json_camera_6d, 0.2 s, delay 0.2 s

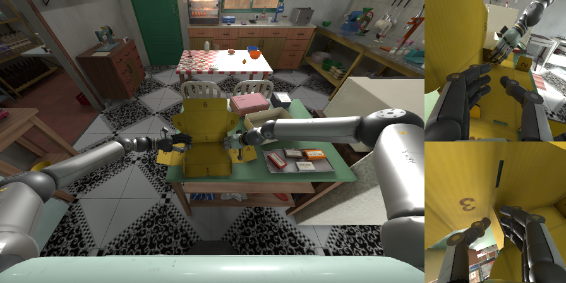R 93 18 816, -39 16 90, -92 -2 -40, 17, tips 0 -18 144, 23 17 146, 0 17 146, -23 17 147. L -120 10 738, 96 -2 27, 21 67 -71, 16, tips 0 18 145, 23 -16 146, 0 -16 147, -23 -15 146. Base. Head 0 49. Camera 660, 0 -66 -75
{"right": {"position": [0.093, 0.018, 0.816], "rotation": [0.047, 0.986, -0.158, -0.918, -0.019, -0.397], "gripper": 0.017, "thumb": [0.000, -0.018, 0.144], "index": [0.023, 0.017, 0.146], "middle": [0.000, 0.017, 0.146], "ring": [-0.023, 0.017, 0.147]}, "left": {"position": [-0.120, 0.010, 0.738], "rotation": [0.168, -0.739, -0.652, 0.213, 0.673, -0.708], "gripper": 0.016, "thumb": [0.000, 0.018, 0.145], "index": [0.023, -0.016, 0.146], "middle": [0.000, -0.016, 0.147], "ring": [-0.023, -0.015, 0.146]}, "base": [0.000, 0.000, 0.000], "head": [-0.002, 0.850]}

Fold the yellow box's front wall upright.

{"right": {"position": [0.093, 0.009, 0.792], "rotation": [0.046, 0.987, -0.157, -0.935, -0.012, -0.353], "gripper": 0.031, "thumb": [0.000, -0.026, 0.145], "index": [0.023, 0.025, 0.146], "middle": [0.000, 0.025, 0.147], "ring": [-0.023, 0.025, 0.147]}, "left": {"position": [-0.121, 0.012, 0.741], "rotation": [0.165, -0.745, -0.646, 0.212, 0.666, -0.715], "gripper": 0.016, "thumb": [0.000, 0.018, 0.145], "index": [0.023, -0.016, 0.146], "middle": [0.000, -0.016, 0.147], "ring": [-0.023, -0.020, 0.148]}, "base": [0.000, 0.000, 0.000], "head": [0.000, 0.849]}
